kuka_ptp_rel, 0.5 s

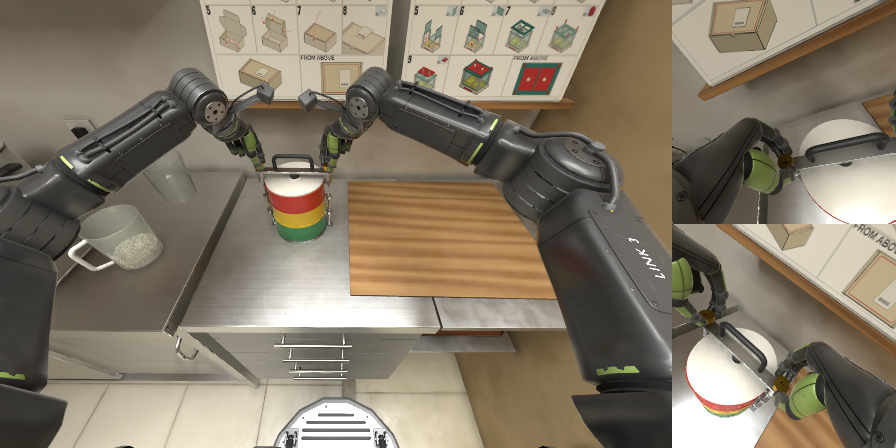R joints 96 15 -84 70 75 -65 48, 624 19 224, -5 19 -98, 97 24 -1, 16, tips 15 33 123, 25 64 125, 6 64 125, -10 42 59, -21 41 53. L joints 88 39 -71 85 60 -80 61, 629 197 226, 4 -18 -98, -97 -25 0, 16, tips 17 -33 123, 23 -62 125, 6 -65 125, -10 -40 63, -21 -39 57. Torso joints 446. Base. Head 0 46. Camera 107 1 546, 69 0 -72, 0 -100 0

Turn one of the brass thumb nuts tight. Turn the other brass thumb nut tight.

R: PTP_REL {A1 3.26, A2 -13.04, A3 -5.32, A4 -6.44, A5 -12.85, A6 -24.60, A7 50.25}
R: GRIP(1.8)
R: SET_thumb({thumb_x -0.4, thumb_y -3.9, thumb_z 2.2})
R: SET_index({index_x -0.5, index_y 0.6, index_z -0.4})
R: SET_middle({middle_x 0.2, middle_y 0.4, middle_z 0.5})
R: SET_ring({ring_x 0.1, ring_y 0.8, ring_z -1.3})
R: SET_little({little_x -0.2, little_y 0.6, little_z -1.2})
L: PTP_REL {A1 -1.61, A2 -4.03, A3 6.99, A4 -23.22, A5 31.25, A6 2.80, A7 -67.80}
L: GRIP(0.7)
L: SET_thumb({thumb_x -1.6, thumb_y 2.1, thumb_z 0.9})
L: SET_index({index_x 0.6, index_y -0.3, index_z -0.4})
L: SET_middle({middle_x -0.3, middle_y -0.5, middle_z 0.3})
L: SET_ring({ring_x 0.2, ring_y -0.2, ring_z -3.8})
L: SET_little({little_x -0.3, little_y -0.1, little_z -2.8})
SET_torso({t1 1.9})
